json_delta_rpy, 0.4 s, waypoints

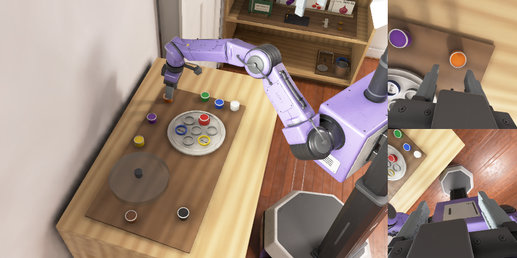R 359 6 450, 0 0 -100, 0 -100 0, 94. L 638 378 77, 12 9 -99, 60 -80 0, 50. Base. Camera -292 965 1096, 53 -40 -75, -60 -80 0

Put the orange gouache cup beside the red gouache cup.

{"right": {"position": {"x": -0.5, "y": -0.2, "z": 0.0}, "rotation": {"roll": 0.0, "pitch": 0.1, "yaw": 0.0}}, "left": {"position": {"x": 21.3, "y": 5.5, "z": -12.4}, "rotation": {"roll": -0.6, "pitch": 0.3, "yaw": -0.1}}}
